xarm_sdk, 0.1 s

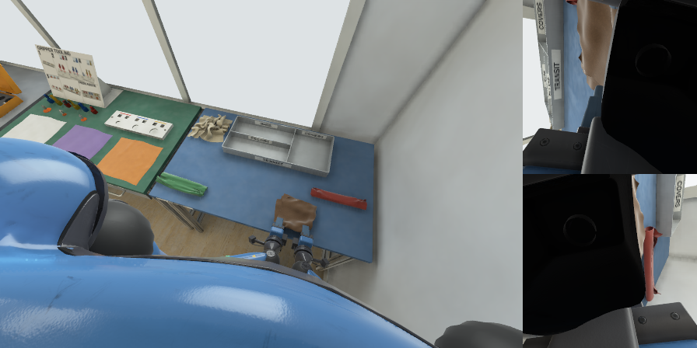R 367 -94 28, 81 0 -58, 58 0 81, 21. L 369 21 28, 81 0 -58, -58 -1 -81, 20. Base. Camera 95 20 896, 49 15 -86, 29 -96 0
right.set_servo_cartesian([367.2, -94.4, 28.0, 125.5, -0.1, 90.2])
right.set_gripper_position(191)
left.set_servo_cartesian([369.0, 20.5, 28.4, -125.8, -0.3, -89.8])
left.set_gripper_position(181)
base.move(0.0, 0.0, 0.0)

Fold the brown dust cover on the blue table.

right.set_servo_cartesian([369.6, -94.8, 30.9, 125.9, 0.0, 90.2])
right.set_gripper_position(246)
left.set_servo_cartesian([370.3, 19.9, 31.2, -125.9, -0.3, -90.2])
left.set_gripper_position(253)
base.move(0.0, -0.1, 0.0)
